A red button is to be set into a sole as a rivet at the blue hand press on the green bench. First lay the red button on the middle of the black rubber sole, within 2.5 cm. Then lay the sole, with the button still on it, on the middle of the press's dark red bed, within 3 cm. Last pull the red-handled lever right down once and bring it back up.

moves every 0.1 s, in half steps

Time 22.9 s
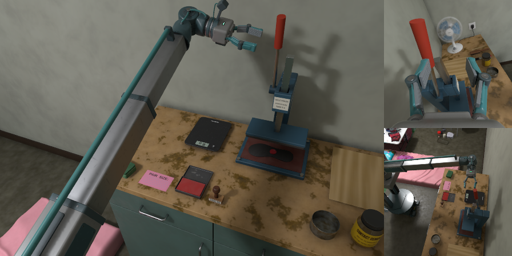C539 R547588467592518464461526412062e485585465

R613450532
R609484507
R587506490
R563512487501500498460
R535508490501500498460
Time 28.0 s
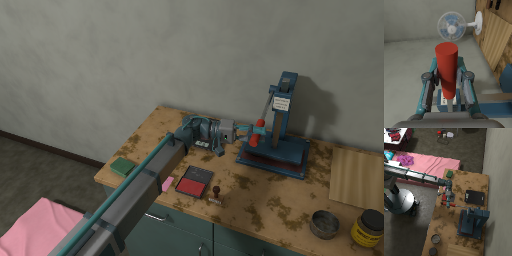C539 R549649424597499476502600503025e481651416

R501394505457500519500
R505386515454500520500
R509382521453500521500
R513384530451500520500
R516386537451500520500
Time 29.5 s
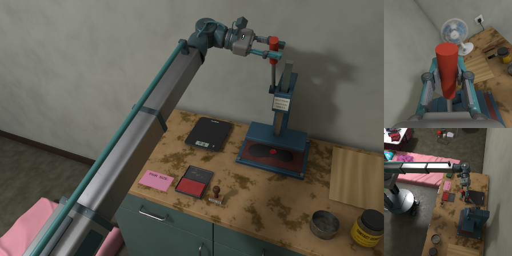C539 R562590454593515468465550421025e497590449

R539454589458498517500
R534466577464498514500
R525478561472500512500
R520486546479500509500
R513492530
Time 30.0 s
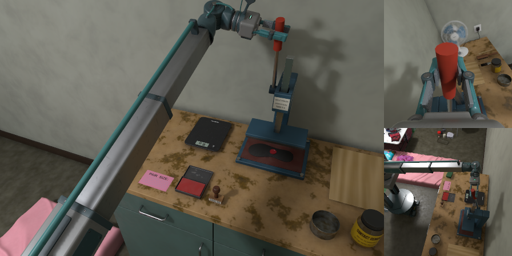C539 R568583467592517464461528412025e504582466

R508496518492500502535
hold
R503500506497500501500
hold
hold
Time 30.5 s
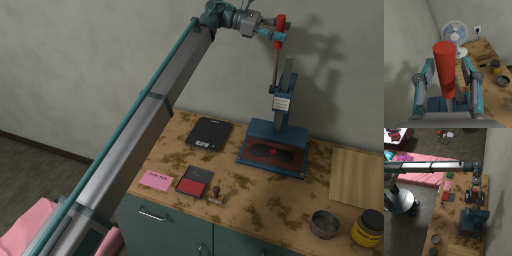C539 R569583469592517464461526412054e505581469

hold
hold
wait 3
R486498504500500500520
R471496511
R440490521
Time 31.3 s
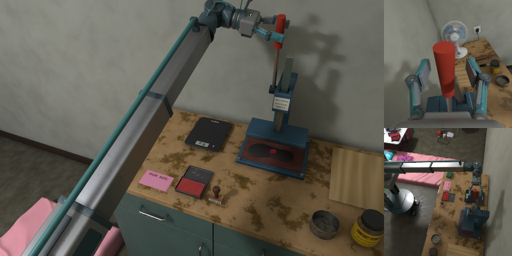C539 R567583470592517464461525412066e504581469

R416486526
R393484514
R382486492
R381490462
R389494441
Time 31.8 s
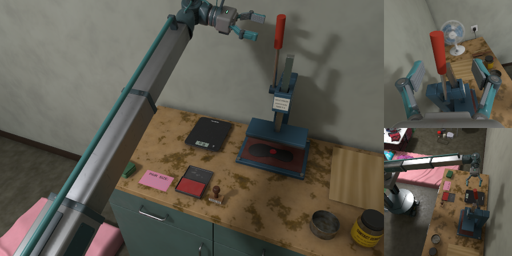C539 R547580471592517464461525412080e486579470

R404498431
R418500434
R439502449
R458500464
R477500480
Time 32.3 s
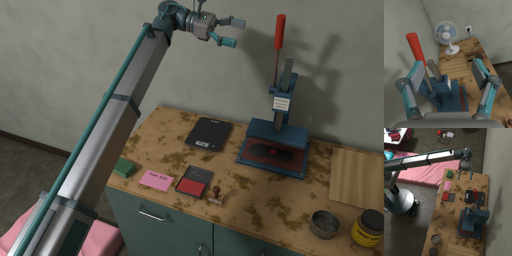C539 R531580459592517464461526412080e471579458

hold
hold
hold
hold
hold
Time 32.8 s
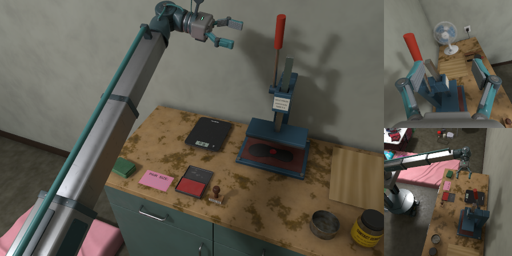C539 R530580458592517464461525412080e469579457

hold
hold
hold
hold
hold
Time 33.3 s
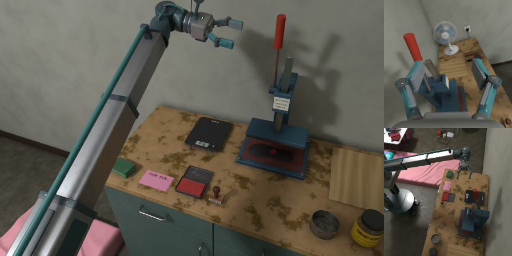C539 R530580458592517464461525412080e469579457

done
